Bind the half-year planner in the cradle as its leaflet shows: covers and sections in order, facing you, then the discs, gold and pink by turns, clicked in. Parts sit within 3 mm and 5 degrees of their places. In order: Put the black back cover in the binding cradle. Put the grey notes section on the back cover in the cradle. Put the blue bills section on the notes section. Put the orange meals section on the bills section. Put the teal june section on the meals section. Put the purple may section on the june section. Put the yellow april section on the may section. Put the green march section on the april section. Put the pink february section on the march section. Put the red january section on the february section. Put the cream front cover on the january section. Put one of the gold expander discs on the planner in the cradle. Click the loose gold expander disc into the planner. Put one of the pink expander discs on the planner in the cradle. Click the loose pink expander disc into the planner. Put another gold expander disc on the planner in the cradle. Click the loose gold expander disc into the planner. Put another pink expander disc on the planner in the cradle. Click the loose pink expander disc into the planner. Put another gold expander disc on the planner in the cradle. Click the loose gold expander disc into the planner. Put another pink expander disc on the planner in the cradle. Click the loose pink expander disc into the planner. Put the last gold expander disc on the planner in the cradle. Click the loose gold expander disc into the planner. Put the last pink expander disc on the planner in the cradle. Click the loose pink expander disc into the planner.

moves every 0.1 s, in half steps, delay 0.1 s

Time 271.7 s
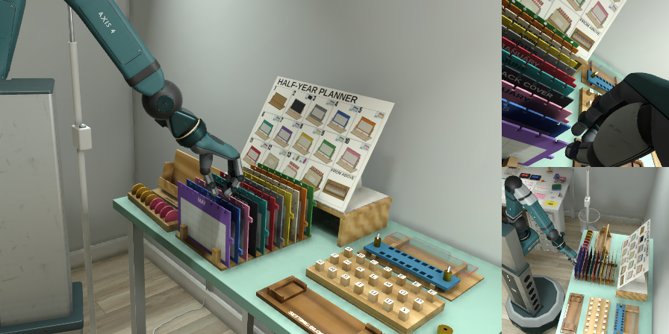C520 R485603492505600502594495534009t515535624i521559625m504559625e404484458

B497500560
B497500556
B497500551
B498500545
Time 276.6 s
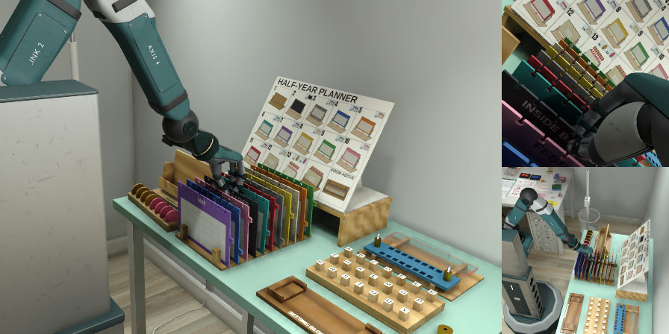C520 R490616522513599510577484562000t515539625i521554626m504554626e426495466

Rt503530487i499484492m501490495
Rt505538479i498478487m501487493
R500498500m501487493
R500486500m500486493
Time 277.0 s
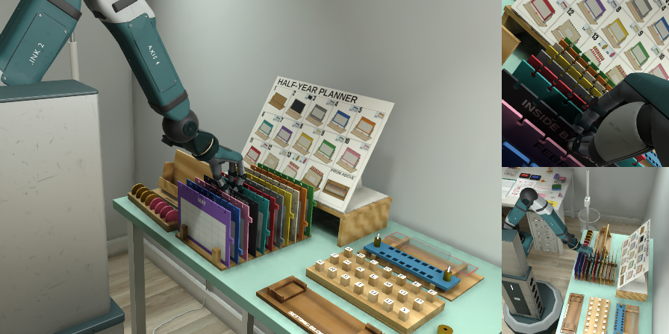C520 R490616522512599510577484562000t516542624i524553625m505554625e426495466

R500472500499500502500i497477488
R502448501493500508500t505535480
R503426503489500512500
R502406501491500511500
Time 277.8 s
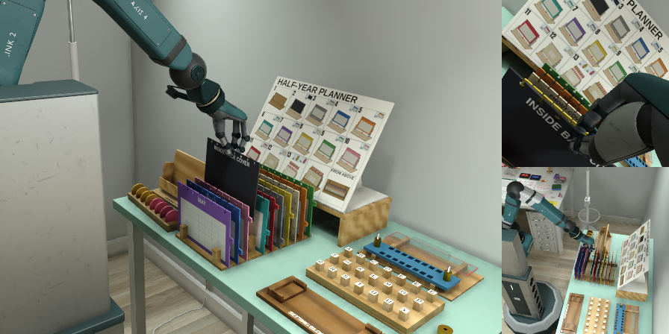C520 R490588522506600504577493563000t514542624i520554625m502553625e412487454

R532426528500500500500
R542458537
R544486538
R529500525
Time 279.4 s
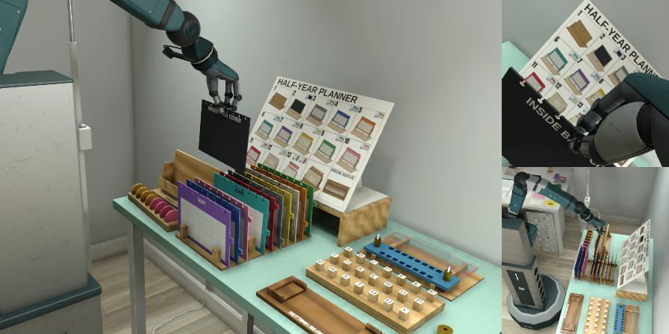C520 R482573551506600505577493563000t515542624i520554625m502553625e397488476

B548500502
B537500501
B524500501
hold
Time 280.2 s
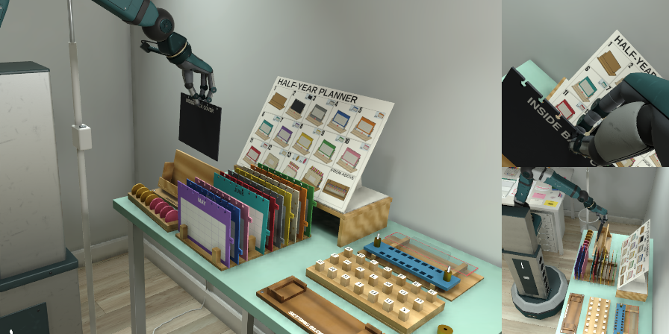C520 R467573569506600505577493564000t514542624i520554625m501552625e382488494

hold
hold
hold
R497504503
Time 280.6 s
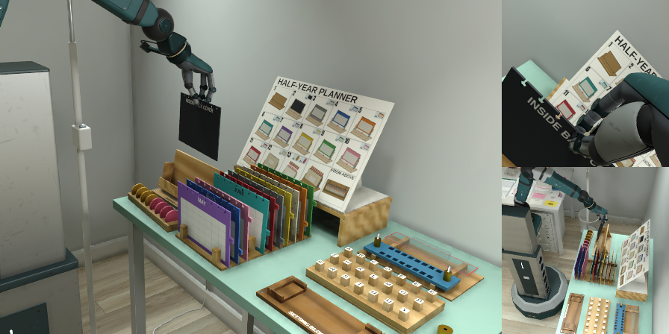C520 R467573570506600505577493564000t514542624i520554625m501552625e382488494

R492524512501498498500
R486548522504494495500
R478572534507492492500
R473588540508490491500
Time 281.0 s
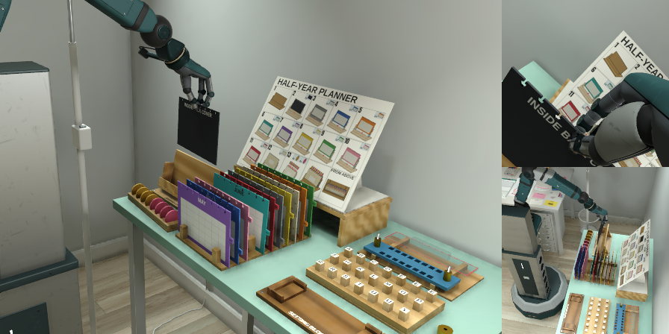C520 R465578572507600506575491565000t514542624i520554625m501552625e383488496

R472598532505492494500
R477600520503494497500
R485580508
R490554502
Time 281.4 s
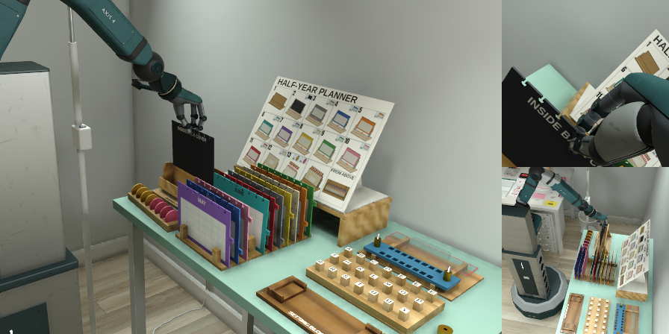C520 R461598579511599510571485569000t514542624i520554625m501552625e389493504

R494526500
R497508500501500498500
Rt504534481i499475486m504486492
hold
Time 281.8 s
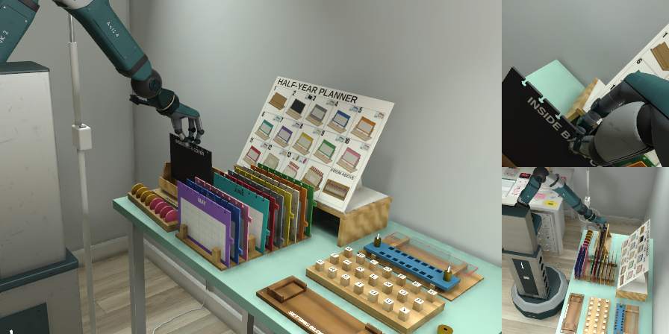C520 R459606579511599511570484569000t514542624i520554625m501552625e392495507

hold
hold
R500510503
R499522504499500502500
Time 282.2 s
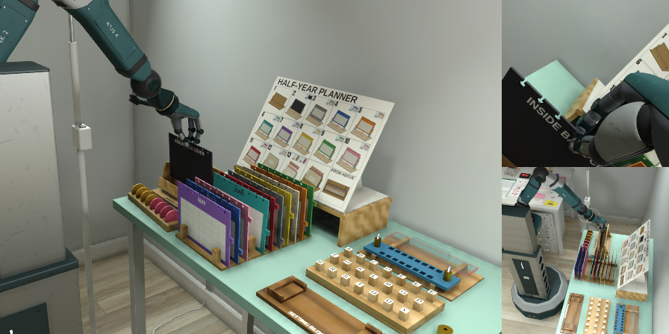C520 R459606579511599511570484569000t514542624i520553625m503553625e392495507

R497526503
R496522502
R499518502
R503516505
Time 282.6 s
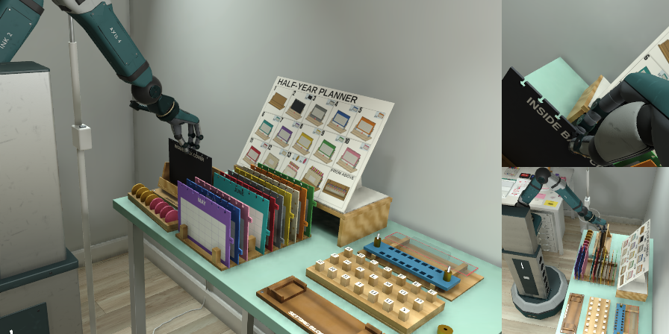C520 R459611580510599511570485570000t514542624i520553625m503553625e394497510

R508512509
R509508508
R505504504
hold
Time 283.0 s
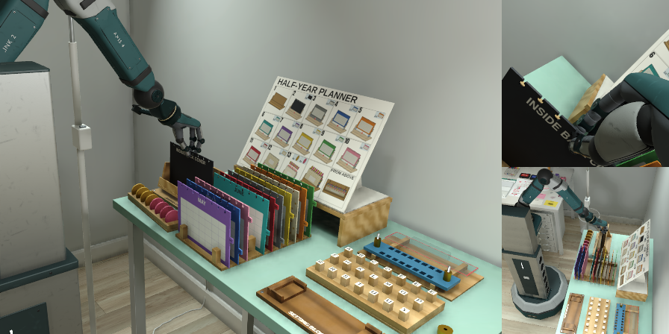C520 R460613581510599511570485570000t514542624i520553625m503553625e396499512

hold
Rt501518492i499487494m501493496
R500500500500500500500t500499500i500499500m500499500
Rt500498500i500502500m500502500
Rt500496500i501504500m500504500
R500498500t500493500i500508500m500508500
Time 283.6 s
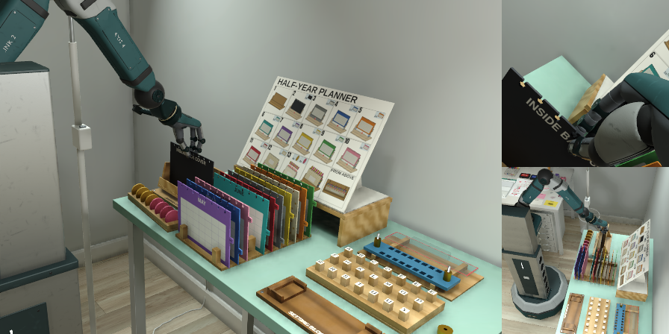C520 R460613581510599510570485570000t514540624i520554625m503553625e396499512

R500494500t501492500i501508500m501507500
R502486501t501495500i501503500m501504500
R505480504t501499500
R506470505
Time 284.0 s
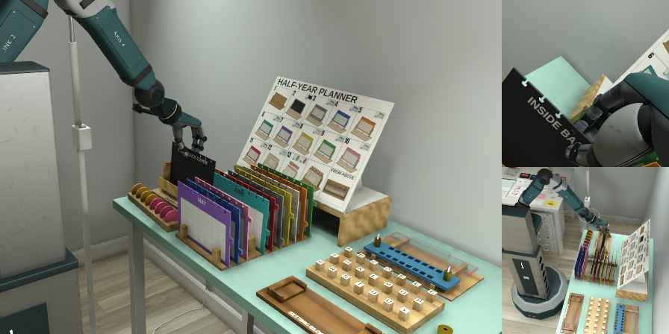C520 R461612581510599511570485570014t515532624i521562625m504561625e395499511

R508462499500502500500t500503500i500497500m500497500
R519462472500506500500t500506498i500497499m500498499
R532470446500512500500t500502500i500498500m500498500
R539484438500514500500t501507498i500496499m500498499
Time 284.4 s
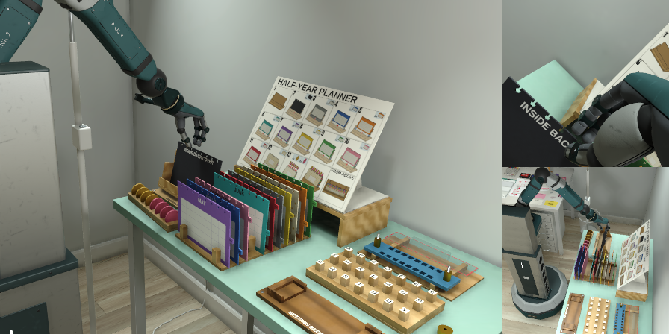C520 R462606581511599511571485569011t515534624i521560625m504560625e393496508

R536496447501512498500t501513495i499492497m501496498
R523502467t500501500i500499500m500499500
R509502487500502500500t500504499i500497499m500498500
Rt500493502i500504501m500502501
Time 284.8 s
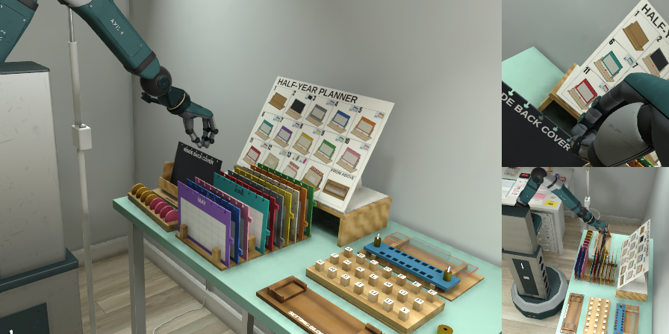C520 R470603570512599510577484562000t516543621i521555623m504556624e394494503

Rt500493502i500503501m500502501
hold
R501500498500500500500
hold
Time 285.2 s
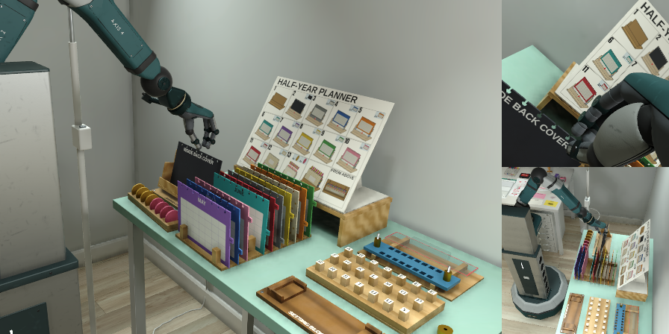C520 R470603569512599510577484562007t515536624i521558625m504558625e394495503

R501500498
hold
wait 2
B497500500
B487500500
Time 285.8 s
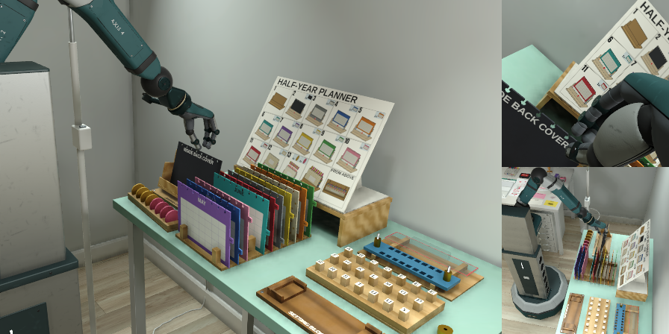C520 R470603569512599510577484562009t515535624i521558625m504559625e394495503

B472500500
B459500500
B449500500
B442500500
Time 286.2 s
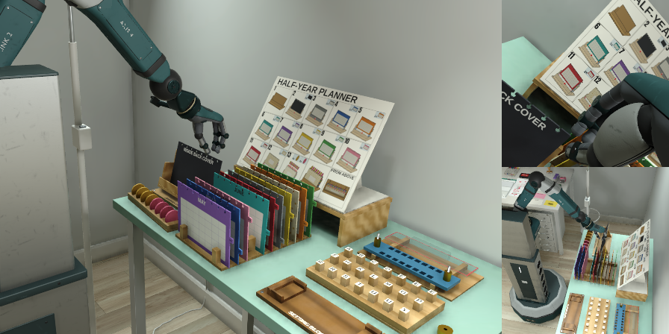C520 R479603559512599510577484562009t515535624i521558625m504559625e401495495

B440500500
B442500501
B447500501
B455500500
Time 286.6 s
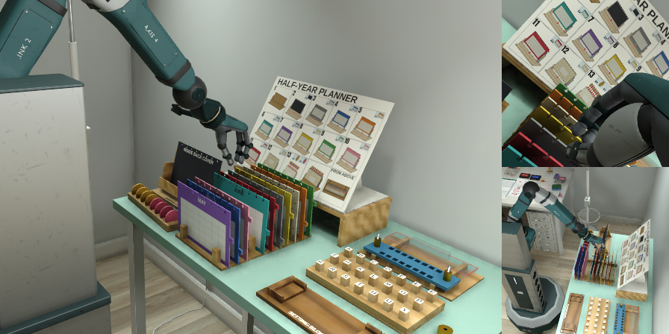C520 R495603539512599510577484562009t515535624i521558625m504559625e417495476

B468500500
B482500500
hold
hold
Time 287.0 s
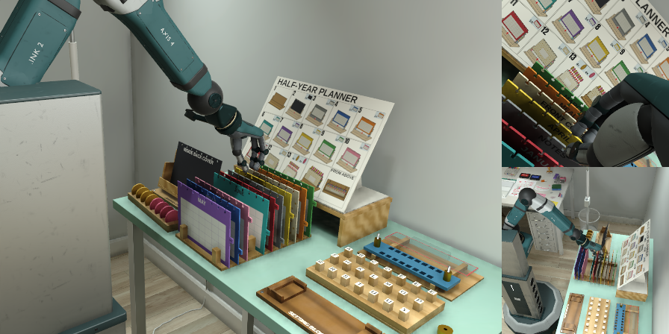C520 R502603530512599510577484562009t515535624i521558625m504559625e426495465

hold
hold
R509514508
R515530519
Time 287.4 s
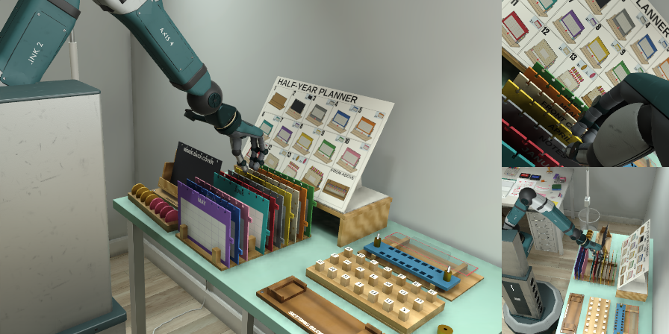C520 R502603531512599510577484562009t515535624i521558625m504559625e426495465

R518540521
R514542515
R508536507
R503528503
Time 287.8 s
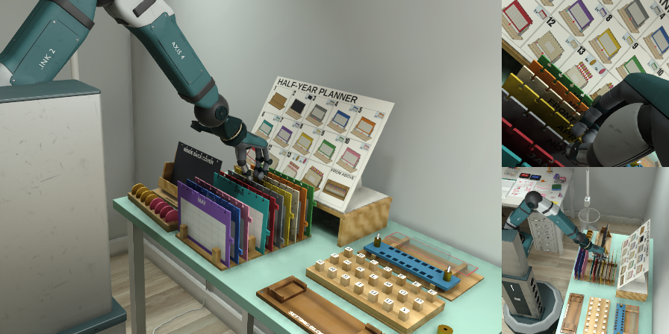C520 R505612534512599510577485562009t515535624i521558625m504559625e432499470

R502520501
R500514500
R500508500
R498506499
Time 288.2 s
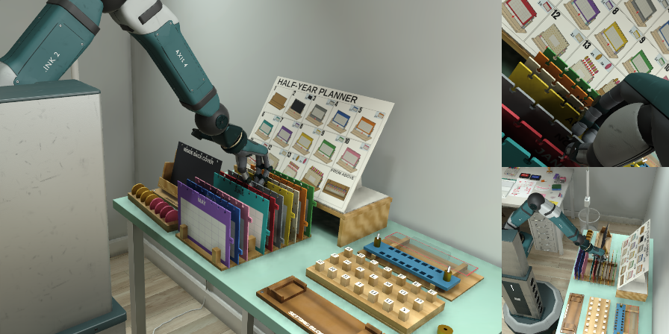C520 R506615535512599510577484562009t515535624i521558625m504558625e434502472

hold
hold
Rt500504500i500496500m500495500
hold
Rt500504500i500496500m500495500
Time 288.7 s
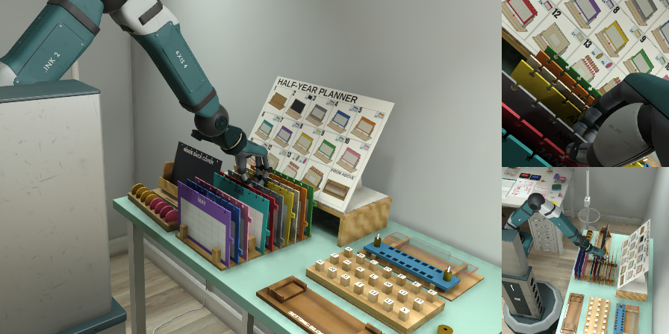C520 R506616534512599510577484562007t515536624i521558625m504558625e434502472

Rt500504500i500496500m500495500
Rt500499500i500496500m500499500
Rt500506498i500497499m500498499
Rt502521491i499489494m501494496
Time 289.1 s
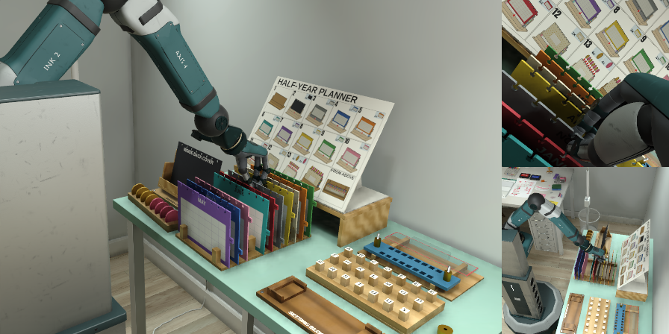C520 R506616535512599510577484562000t515538625i521553626m504553626e434502472

Rt504534483i499482490m501489494
R500498500t505535481i498479488m501488493
R500486500m500487493
R502472501499500502500
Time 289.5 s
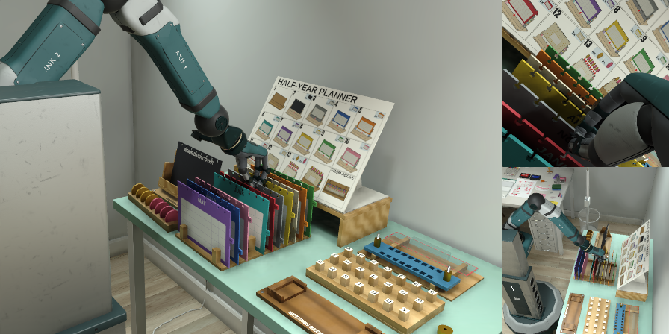C520 R506616535512599510577484562000t515541623i520552624m505553625e434502472

R502448501493500508500
R503424503489500512500
R502404501492500509500
R500394500
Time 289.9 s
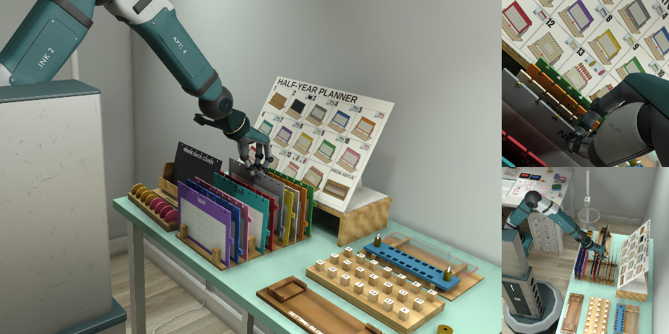C520 R506606535507600506577491563000t516541623i522552624m501552625e430498469

R498396499
R498404499
R494412495
R485422487
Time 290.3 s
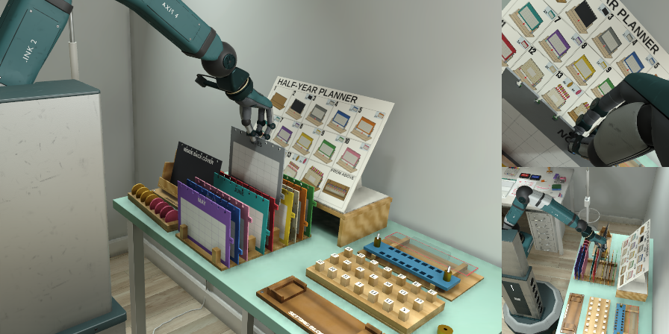C520 R505584535506600505578492563000t516541623i522552624m501552625e422492462

R473450476
R467482471
R477498480
hold
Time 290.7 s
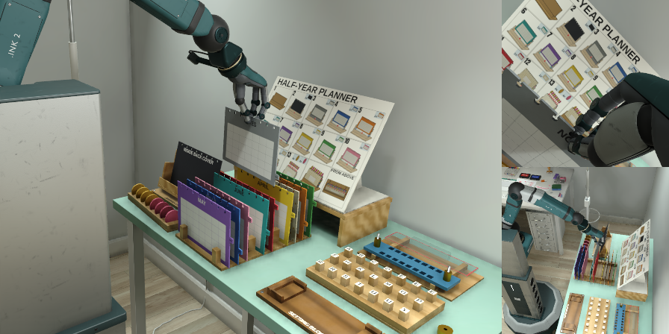C520 R500573530506600505578492563000t516541623i522552624m501552625e414488456

R500500500
Rt503533481i498479488m504487492
hold
hold
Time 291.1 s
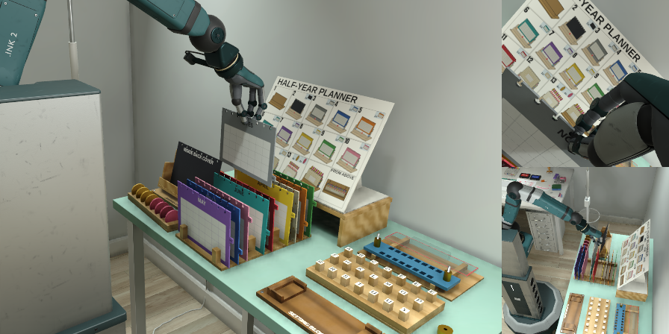C520 R499573529506600505578493563000t516541623i521552624m501551625e413487455

B503500500
B513500500
B528500500
B541500500
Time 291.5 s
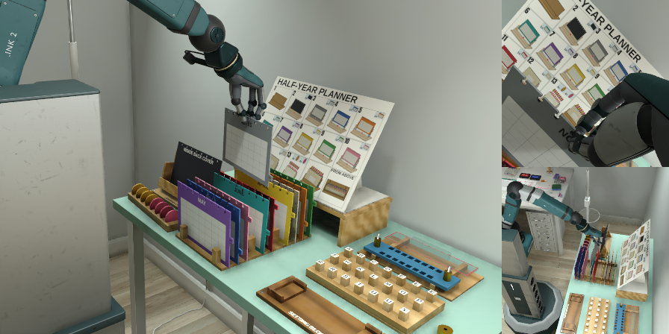C520 R499573530505600505578493563000t515542623i520553624m501551624e412487457

B551500500
B558500500
B561500500
B558500500
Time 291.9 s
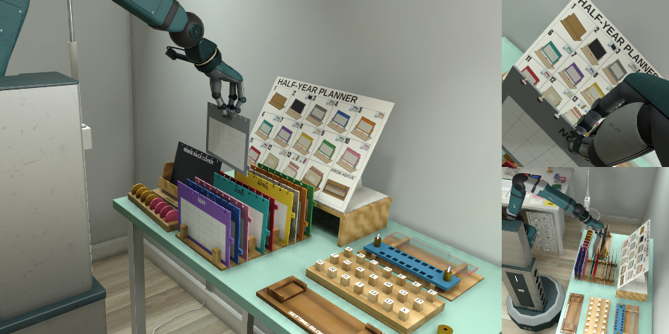C520 R487573544506600505578493563000t515542623i520553624m501551624e399487473

Rt502532482i499477488 B552500500
B543500500
B531500500
B516500500
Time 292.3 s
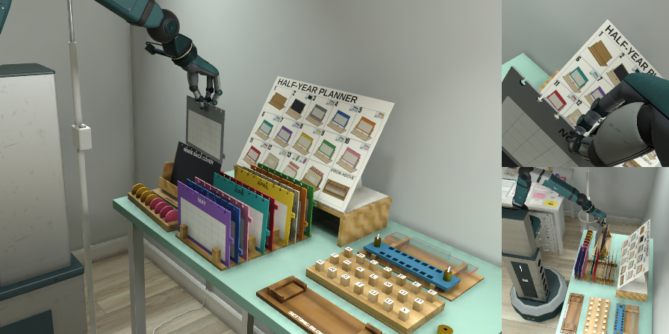C520 R470573564506600505578493563000t515541623i521553625m501551624e384487490

hold
hold
hold
hold
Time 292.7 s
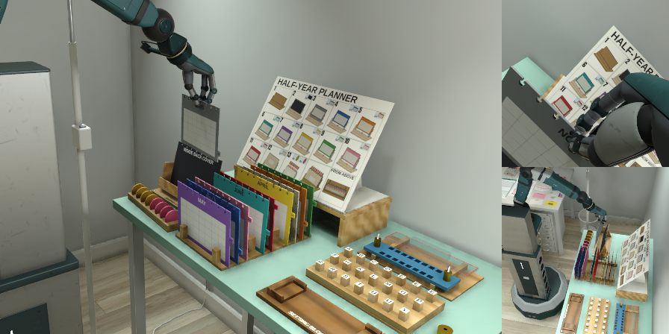C520 R468573567506600505578493563000t515541623i521553625m501551624e382487493

hold
hold
B498500500
B490500500
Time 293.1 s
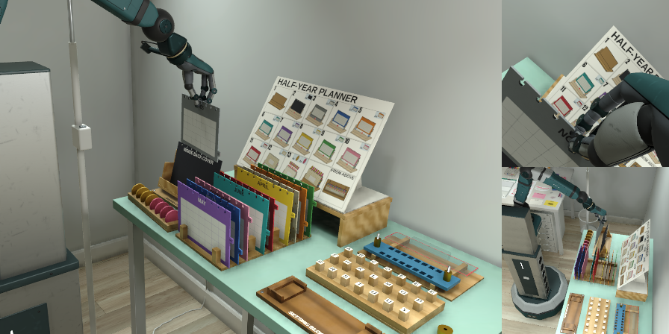C520 R468573567506600505578493563000t515541623i521553625m501551624e382487493

B477500500
B470500500
B474500500
Rt501532482m504486492
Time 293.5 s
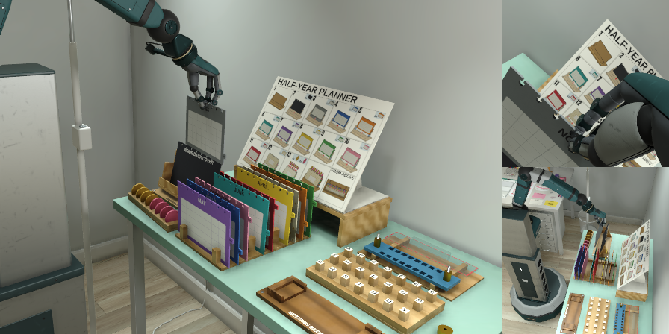C520 R473573561506600505578493563000t515541623i521553625m501551624e387487487

hold
hold
hold
hold
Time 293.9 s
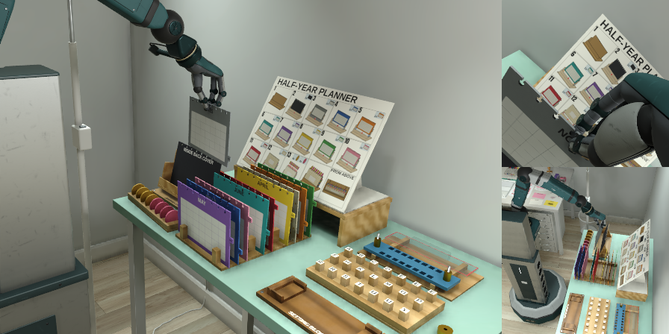C520 R474573559506600505578493563000t515541623i521553625m503551624e389487484

hold
R496500505
R487500521501496498500
R476500543504492498500
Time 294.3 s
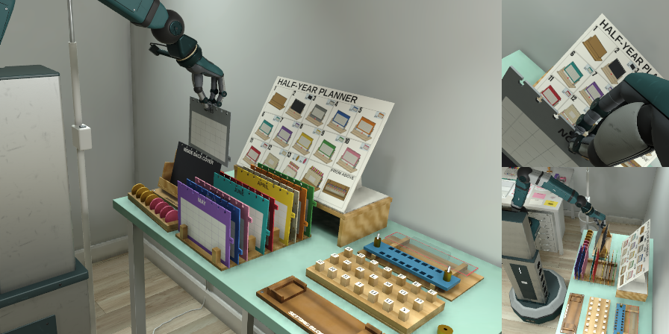C520 R475573559506600505578493563000t515541623i521553625m503551624e389487484

R460500566507490498500
R453504578508488497500
R455522572508488497500
R461546556507490498500
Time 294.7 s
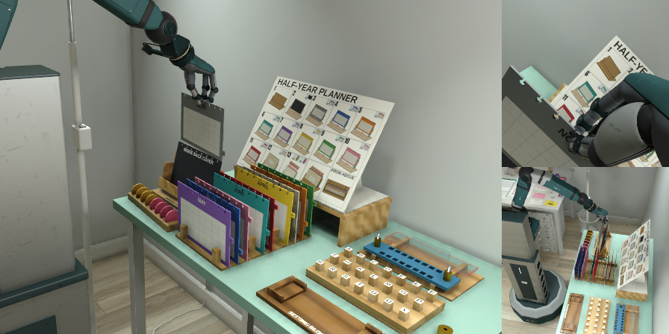C520 R468573571507599510572488568000t515541623i521553625m503551624e388488488

R475572531
R486592509
R489600498t500532482i498476487m502487492
R488596495500498500500
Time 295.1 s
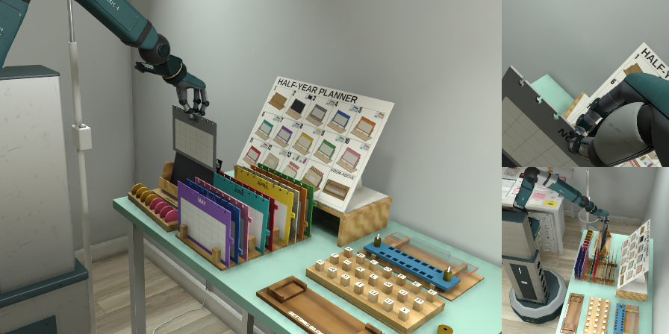C520 R463588579507599513569486571000t515541623i521553625m503551624e392491495

R488574495m501488493
R491548498i498477487m498492496
R496524499
hold
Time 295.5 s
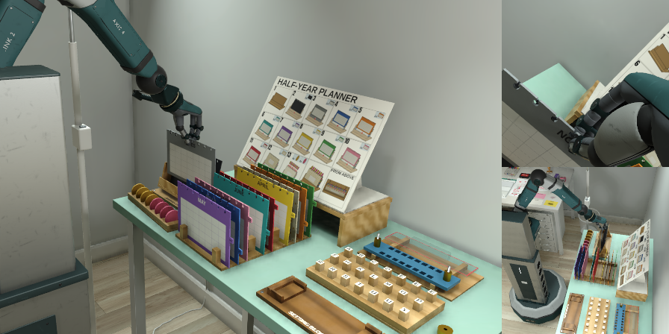C520 R461603578507599513569486571000t515541623i521552624m508552625e397495500

Ri498478488m499487493
hold
Rt503532483m500486492
hold
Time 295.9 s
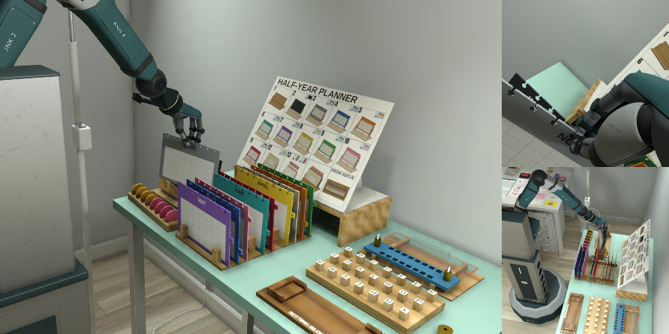C520 R460605578507599513569486571000t513541623i521551624m505554626e398496501

hold
R499498502t504532482m496489494
hold
hold
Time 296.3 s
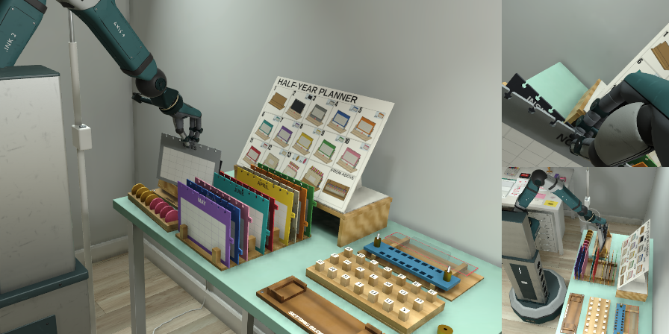C520 R460605578507599513569486571000t513541623i521551624m509553625e397496501

Rt506532483m500485492
hold
R499486502i499479488m502484490
R500462503m504484490
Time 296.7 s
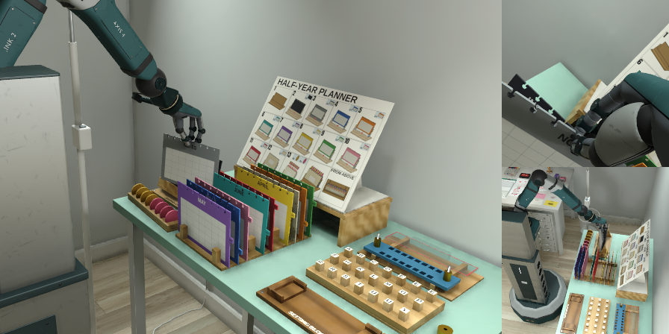C520 R460605578507599513569486571000t513541623i521551624m501553625e397496501

R503434505
R502412507m502486491
R502400510
R505396510
